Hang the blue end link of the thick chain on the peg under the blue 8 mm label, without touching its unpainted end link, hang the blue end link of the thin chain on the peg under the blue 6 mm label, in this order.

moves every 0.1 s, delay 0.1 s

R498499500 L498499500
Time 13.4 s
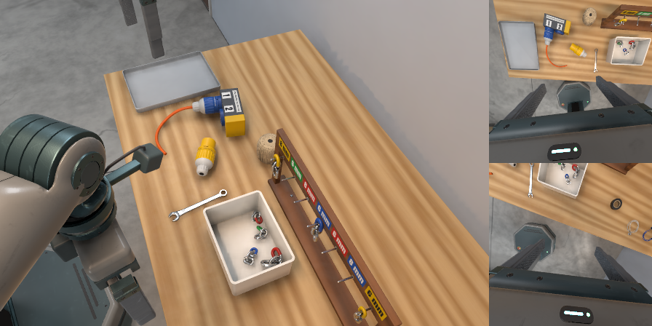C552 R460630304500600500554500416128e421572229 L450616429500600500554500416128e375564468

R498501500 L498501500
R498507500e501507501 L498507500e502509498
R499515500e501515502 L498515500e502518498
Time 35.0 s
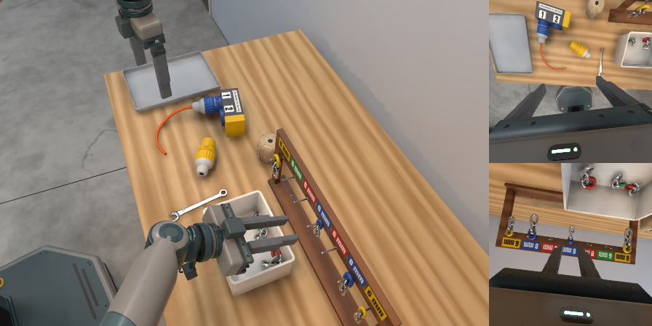C552 R526673345585540533464500593036e446618246 L450644429500600500554500416128e375591468

hold
hold
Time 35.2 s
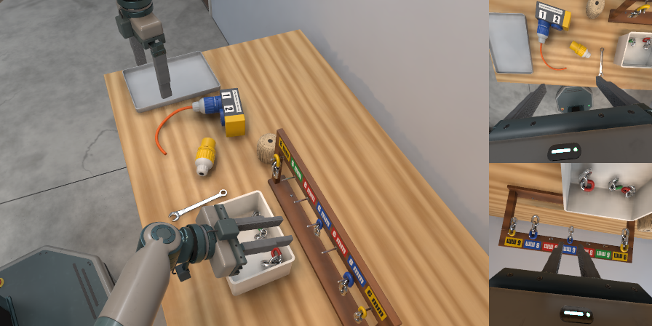C552 R524673344585540533464500593036e445618244 L450644429500600500554500416128e375591468

hold
hold
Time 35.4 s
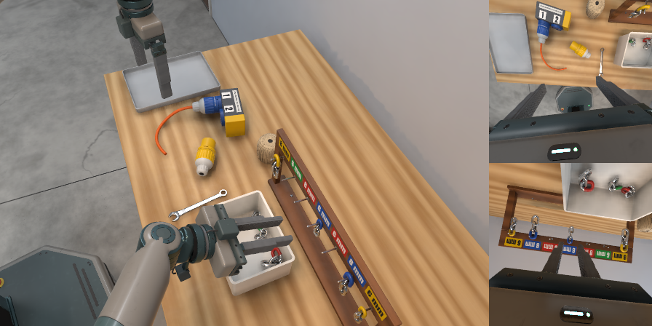C552 R524673344585540533464500593036e445618244 L450644429500600500554500416128e375591468

hold
hold
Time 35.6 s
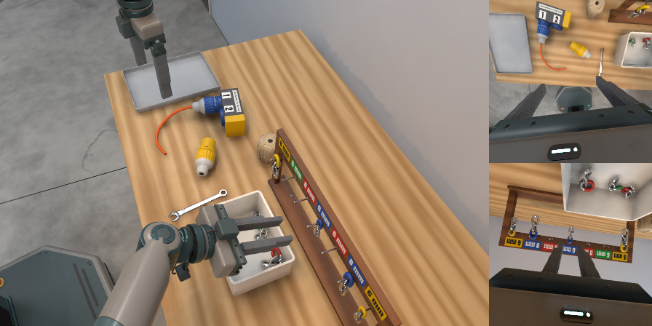C552 R524673344585540533464500593036e445618244 L450644429500600500554500416128e375591468

hold
hold
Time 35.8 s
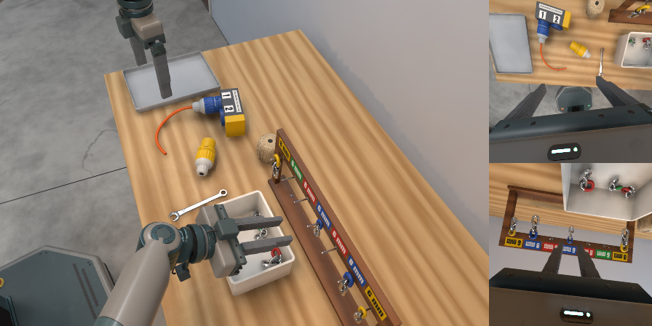C552 R524673344585540533464500593036e445618244 L450644429500600500554500416128e375591468

hold
hold
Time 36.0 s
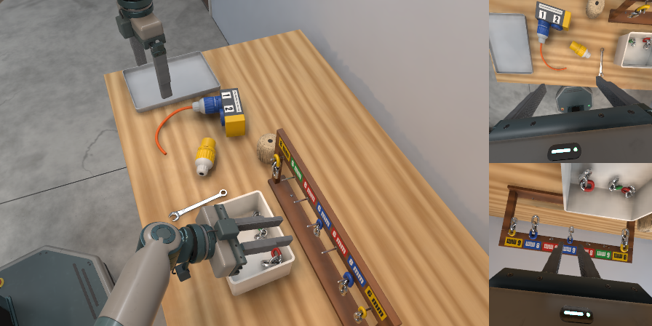C552 R524673344585540533464500593036e445618244 L450644429500600500554500416128e375591468

hold
hold
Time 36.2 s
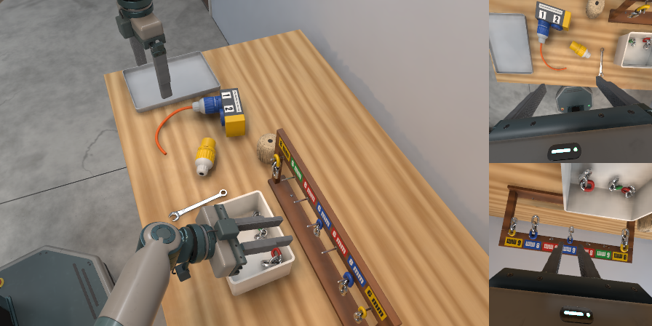C552 R524673344585540533464500593036e445618244 L450644429500600500554500416128e375591468

done
